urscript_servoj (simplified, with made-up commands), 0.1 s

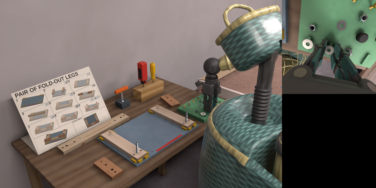R joints 137 61 36 122 103 70 36, 605 -349 46, 0 0 -100, 21 -98 0, 22. Torso joints 503. Camera -418 644 862, 77 -44 -46, -52 -85 -5
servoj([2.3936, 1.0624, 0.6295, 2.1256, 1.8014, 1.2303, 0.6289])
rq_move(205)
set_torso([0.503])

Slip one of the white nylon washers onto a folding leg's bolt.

servoj([2.4028, 1.0624, 0.6331, 2.1242, 1.8112, 1.2392, 0.6257])
rq_move(228)
